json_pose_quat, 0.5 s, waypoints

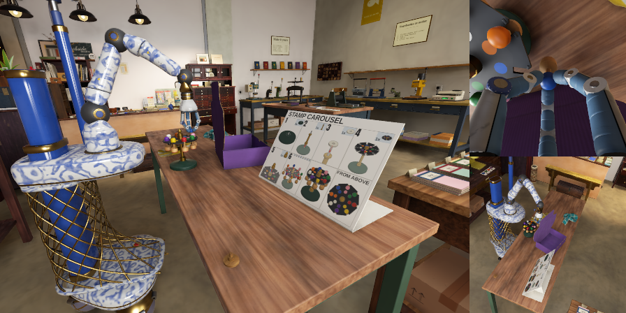R 472 25 984, 1 0 -100, 76 65 1, 16, tips 0 -15 147, 14 8 146, -14 8 146. Base. Camera 465 -1096 1191, 19 93 -32, 98 -22 -4
{"arm": {"position": [0.472, 0.025, 0.984], "rotation": [0.002, 0.419, 0.908, 0.003], "gripper": 0.016, "thumb": [0.000, -0.015, 0.147], "index": [0.014, 0.008, 0.146], "middle": [-0.014, 0.008, 0.146]}, "base": [0.000, 0.000, 0.000]}

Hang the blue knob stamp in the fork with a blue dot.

{"arm": {"position": [0.468, 0.016, 0.983], "rotation": [0.002, 0.419, 0.908, 0.000], "gripper": 0.001, "thumb": [0.000, -0.006, 0.142], "index": [0.004, 0.002, 0.141], "middle": [-0.003, 0.003, 0.140]}}
